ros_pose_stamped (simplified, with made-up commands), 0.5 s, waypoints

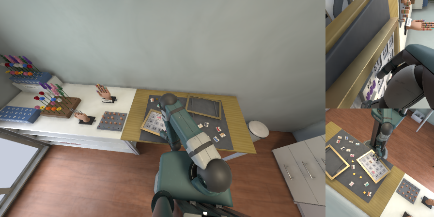R 388 192 39, 66 -17 -73, 25 97 0, 31, tips 15 15 124, 15 78 125, 6 43 73. Base. Camera 11 181 967, 56 6 -83, 11 -99 0
pose: {position: {x: 0.3885, y: 0.1918, z: 0.0389}, orientation: {x: 0.118, y: 0.923, z: -0.046, w: 0.364}}
gripper: {position: 0.0305}
thumb: {thumb_x: 0.0154, thumb_y: 0.0152, thumb_z: 0.1244}
index: {index_x: 0.0151, index_y: 0.0781, index_z: 0.1255}
middle: {middle_x: 0.0063, middle_y: 0.0434, middle_z: 0.0733}
base: {forward: 0.0000, left: 0.0000, turn_left: 0.000}

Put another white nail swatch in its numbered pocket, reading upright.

pose: {position: {x: 0.3885, y: 0.1918, z: 0.0469}, orientation: {x: 0.119, y: 0.922, z: -0.047, w: 0.364}}
gripper: {position: 0.0311}
thumb: {thumb_x: 0.0153, thumb_y: 0.0155, thumb_z: 0.1245}
index: {index_x: 0.0151, index_y: 0.0776, index_z: 0.1254}
middle: {middle_x: 0.0063, middle_y: 0.0436, middle_z: 0.0732}
base: {forward: 0.0000, left: 0.0000, turn_left: -0.001}
